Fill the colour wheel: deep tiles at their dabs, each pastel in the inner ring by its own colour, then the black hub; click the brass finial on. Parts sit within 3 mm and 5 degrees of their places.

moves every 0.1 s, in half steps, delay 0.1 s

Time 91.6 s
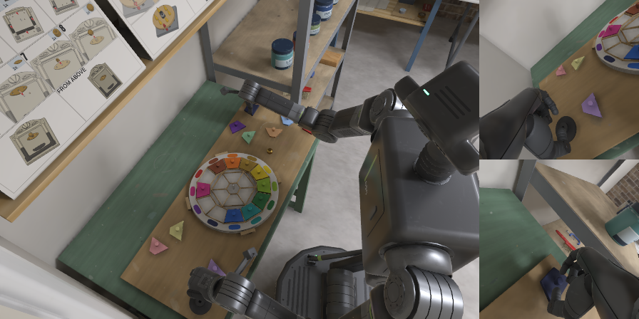C555 R495757496500600500516500599014t518526607i517567607m507544574r490540566l478539559e562723437 L464737308500600500587500451014t517473606i517432608m506456574r490460566l479461559e541735271

hold
hold
Rt500503500i500497500
Rt500505500i500495500
hold
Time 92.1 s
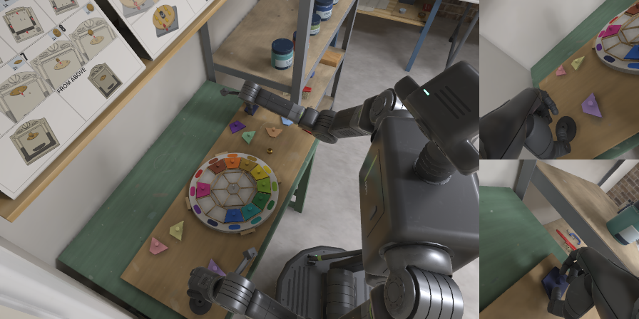C555 R495759496500600500516500599012t518527607i517566608m507544574r490540566l478539559e562723437 L464737308500600500587500451014t517473606i517432608m506456574r490460566l479461559e541735271

Rt500503500i501495500
Rt500502500i501495500
Ri501495500
Rt500502499i500495500
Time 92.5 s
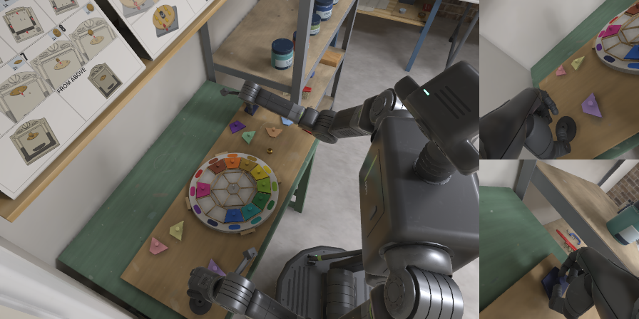C555 R495759496500600500516500599005t518532607i518560608m507544574r490540566l478539559e562723437 L464737308500600500587500451014t517473606i517432608m506456574r490460566l479461559e541735271

Rt500502500i499500500
Rt500501499i500499499
Rt501503498i501496498m500500497r500501498l501501498
R501496499t500505497i501494497r500500497
R501486499m500500497l501501497
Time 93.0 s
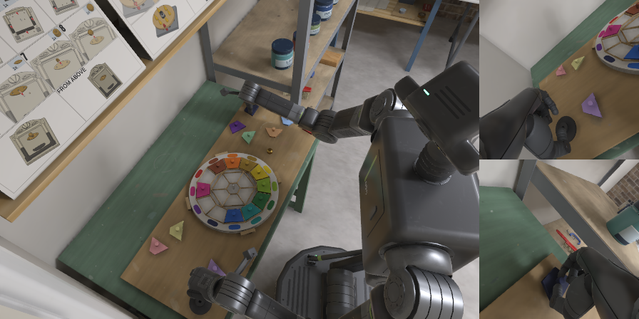C555 R495758496500600500516500599003t518533606i518558608m507544573r490540565l479539559e562723437 L464737308500600500587500451014t517473606i517432608m506456574r490460566l479461559e541735271

R501476499500498500500t500506498i501493497m500500497r500500497
R500476497500488500500m500500497r500500497l500500498
R501486499500474500500m500500497l500500498
R503494500500450500500m500500497r500500497l500500498
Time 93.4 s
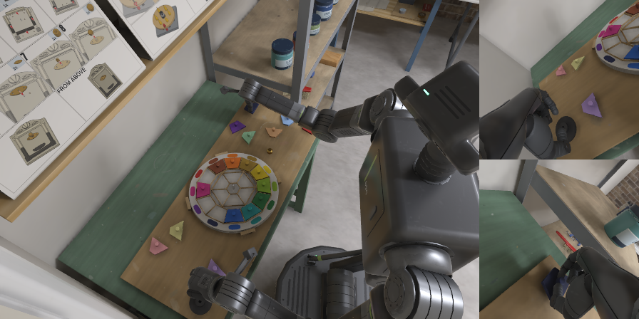C555 R495756496500600500515500599002t517534606i518557608m507544570r490540562l479540556e563723437 L464737308500600500587500451014t517473606i517432608m506456574r490460566l479461559e541735271

R501496501500428500500 L501498499
R501496501500414500500m500500497r500501497l500501498
R501496501501408501500
R501496501501414501500
